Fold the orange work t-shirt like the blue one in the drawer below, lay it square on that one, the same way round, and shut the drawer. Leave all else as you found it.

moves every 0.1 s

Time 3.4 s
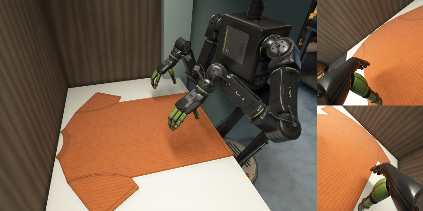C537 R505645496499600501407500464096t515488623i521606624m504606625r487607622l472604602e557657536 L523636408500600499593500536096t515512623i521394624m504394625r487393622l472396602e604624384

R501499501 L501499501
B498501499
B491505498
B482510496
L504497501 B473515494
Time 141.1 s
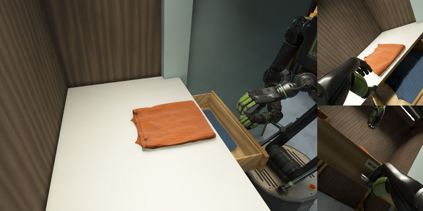C537 R607696460424562481440421484000t516543623i521551624m505549623r488552621l474559609e676661543 L588633418469595503595531490042t515482624i521425625m504424625r487424622l472422610e683624373

R527497507l501495498 L523499502
R527497507t506532482 L524499502
R527497507 L524499502
R527497507l501496499 L523498502e516496490
R527497507i498480489 L523499502
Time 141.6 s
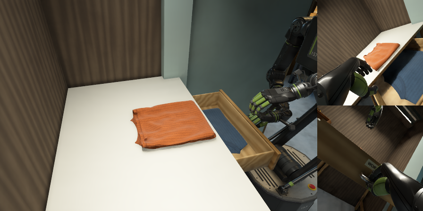C537 R621696464424562481440421484000t516543623i521551624m505549623r488552621l473559609e683661548 L601632419469595503595531490042t515482624i521425625m504424625r487424622l472422610e692624368

R526497507 L522500502
R523497506 L519499502
R520497505t506532483l502495498 L517499502
R516497505e514500503 L514499502
R513497504 L510499502
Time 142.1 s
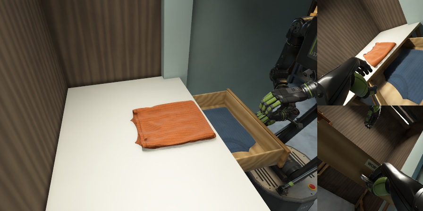C537 R632696466424562481440421484000t516543623i521551624m505548622r488552621l474559609e690661551 L611633419469595503595531490042t515482624i521425625m504424625r487424622l472422610e699623365

Rl501497499 L506498501
hold
L501499502
hold
R502497501
hold
L500499501
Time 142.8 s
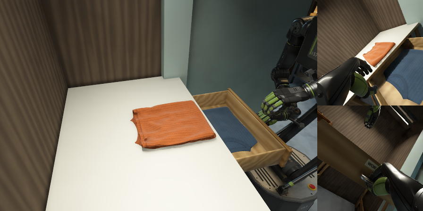C537 R633696467424562481440421485000t516543623i521550624m505548622r488551621l474559609e691661551 L612633419469595503595531490042t515482624i521425625m504424625r487424622l472422610e700622365

hold
L500499502
hold
hold
hold
R505497502t507532483
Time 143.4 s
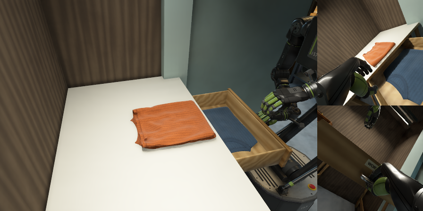C537 R633696467424562481440421485000t516543623i521550624m505548622r488551621l474559609e691661551 L612633419470595503595531490042t515482624i521425625m504424625r487424622l472422610e700623365

R508497503i499480489
R509497503
R508497503
R506497502
hold
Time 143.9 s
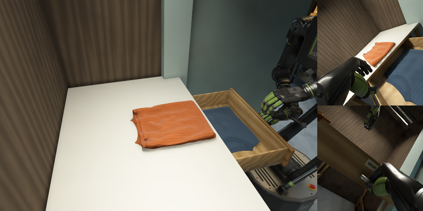C537 R636696467424562481440421485000t516542624i520551624m505548622r488551621l474559609e693661552 L612633419470595503595531490042t515482624i521425625m504424625r487424622l472422610e700623365

hold
R505497502
R508497503
R510497503
R510497503
hold
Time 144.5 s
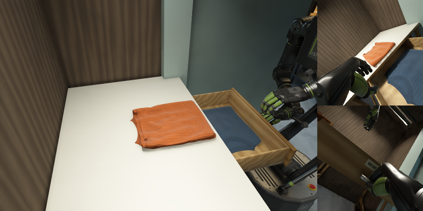C537 R639696468424562481440421485000t516542623i520551624m505548622r488551621l474559609e694661553 L612633419469595503595531490042t515482624i521425625m504424625r487424622l472422610e700623365

Rt507531483l501497499
hold
hold
R505497502
R508497503
R510497503
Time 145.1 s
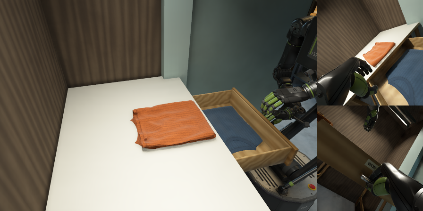C537 R641696469424562481440421484000t516542623i520551624m505548622r488551621l473559609e695661553 L612633419470595503595531490042t515482624i521425625m504424625r487424622l472422610e700623365

R509497503
R507497502
Rt507531484
hold
hold
R505497502
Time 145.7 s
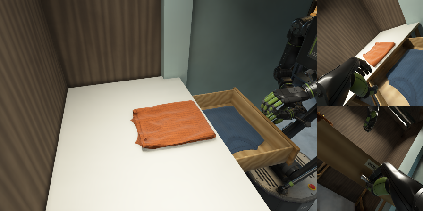C537 R643696469424562481440421484000t516542624i520550624m505548622r488551621l473559609e696660554 L612633419469595503595531490042t515482624i521425625m504424625r487424622l472422610e700623365

R508497503
R509498503
R509498503
hold
hold
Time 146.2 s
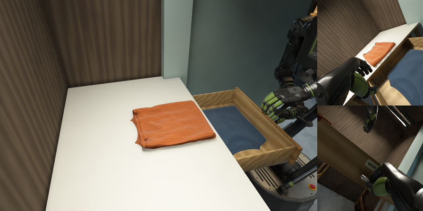C537 R646696470424562481440421485000t516542624i520550624m505548622r488551621l473559609e697660554 L612633419469595503595531490042t515482624i521425625m504424625r487424622l472422610e700623365

hold
R505497502
R508497503l500497499
R510498503
R509498503
R506497502l501496499
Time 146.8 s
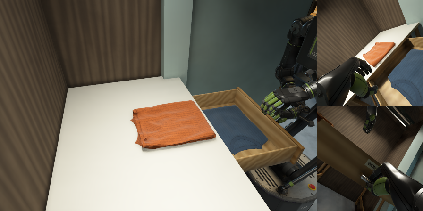C537 R648696470424562481440421484000t516542624i520550624m505548622r488551621l473559609e699660555 L612633419469595503595531490042t515482624i521425625m504424625r487424622l472422610e700623365

hold
hold
R505498502
R508498503r501497499
R509498503
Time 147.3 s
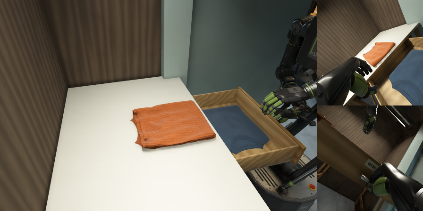C537 R650696471424562481440421484000t516542624i520550624m505548622r488551621l473559609e700660555 L612633419469595503595531490042t515482624i521425625m504424625r487424622l472422610e700623365

R509498503
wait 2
Ri500479489
Rl502496499
R502498501
R505498502i500479488
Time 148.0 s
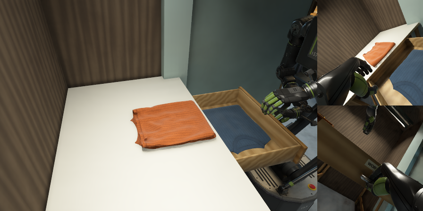C537 R652696471424562481440421485000t516542624i520550624m505548622r488551621l474558609e701660555 L612633419469595503595531490042t515482624i521425625m504424625r487424622l472422610e700623365

R508498502l501496499
R509498503
R509498503
hold
hold
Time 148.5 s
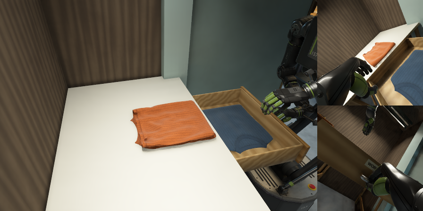C537 R655696472424562481440421485000t516541624i519550624m505548622r488551621l473558609e702659556 L612633419469595503595531490042t515482624i521425625m504424625r487424622l472422610e700623365

hold
Rt506525489i500484492m500497498r500498499l501497499
Rt502509497i500494497m500499499r500499500l500499500
Rt500499500i500501500m500501500r500501500l500501500
Rt500497500i500503500m500503500r500503500l500503500
Rt500496500i500505500m500505500r500505500
Rt500483500i500513501m500516502r500516501l500512501
Rt500479499i501519501m500524501r500519500l499515500
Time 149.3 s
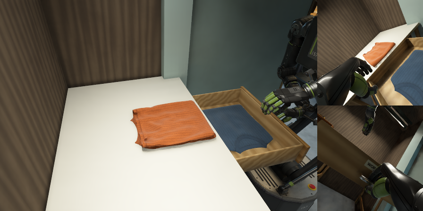C537 R656696472424562481440421485015t515530624i520560625m505559624r488562622l473567610e703659556 L612633419469595503595531490042t515482624i521425625m504424625r487424622l472422610e700623365

Rt500485500i501516501m499520502r500514500
Rt500494500m499510501r500508499
Rm499502501l500502500
hold
Rm500499500
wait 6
